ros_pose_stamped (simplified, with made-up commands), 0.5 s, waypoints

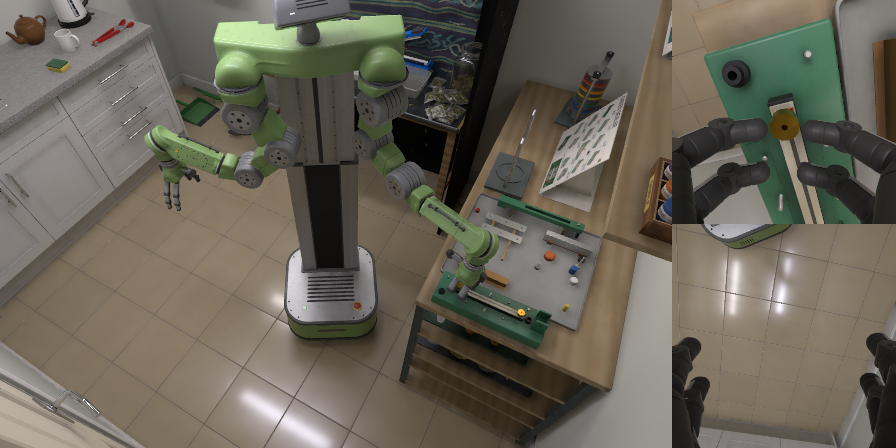R 22 -514 143, 0 0 -100, 95 -31 0, 126, tips 18 -74 147, 18 74 147, -18 74 147, -18 -74 147. L 432 454 80, 0 0 -100, -68 73 0, 23, tips 18 20 131, 18 -20 131, -18 -18 131, -18 18 131. Base. Camera 1136 76 1341, -62 -2 -79, 2 100 -4
right_pose: {position: {x: 0.0217, y: -0.5139, z: 0.1432}, orientation: {x: -0.809, y: -0.588, z: -0.001, w: 0.000}}
right_gripper: {position: 0.1261}
right_thumb: {thumb_x: 0.0184, thumb_y: -0.0739, thumb_z: 0.1467}
right_index: {index_x: 0.0184, index_y: 0.0737, index_z: 0.1467}
right_middle: {middle_x: -0.0184, middle_y: 0.0737, middle_z: 0.1467}
right_ring: {ring_x: -0.0184, ring_y: -0.0737, ring_z: 0.1467}
left_pose: {position: {x: 0.4320, y: 0.4538, z: 0.0804}, orientation: {x: -0.365, y: 0.931, z: -0.001, w: 0.001}}
left_gripper: {position: 0.0231}
left_thumb: {thumb_x: 0.0184, thumb_y: 0.0196, thumb_z: 0.1305}
left_index: {index_x: 0.0184, index_y: -0.0195, index_z: 0.1309}
left_middle: {middle_x: -0.0184, middle_y: -0.0180, middle_z: 0.1305}
left_ring: {ring_x: -0.0184, ring_y: 0.0182, ring_z: 0.1305}
base: {forward: 0.0000, left: 0.0000, turn_left: 0.000}

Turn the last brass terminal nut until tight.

right_pose: {position: {x: 0.0217, y: -0.5138, z: 0.1432}, orientation: {x: -0.809, y: -0.588, z: -0.001, w: 0.000}}
right_ring: {ring_x: -0.0184, ring_y: -0.0736, ring_z: 0.1467}
left_pose: {position: {x: 0.4145, y: 0.4589, z: 0.0801}, orientation: {x: -0.798, y: 0.603, z: 0.000, w: 0.000}}
left_gripper: {position: 0.0227}
left_thumb: {thumb_x: 0.0184, thumb_y: 0.0195, thumb_z: 0.1305}
left_index: {index_x: 0.0184, index_y: -0.0192, index_z: 0.1309}
left_middle: {middle_x: -0.0184, middle_y: -0.0184, middle_z: 0.1307}
left_ring: {ring_x: -0.0184, ring_y: 0.0182, ring_z: 0.1307}
base: {forward: 0.0001, left: -0.0001, turn_left: 0.000}
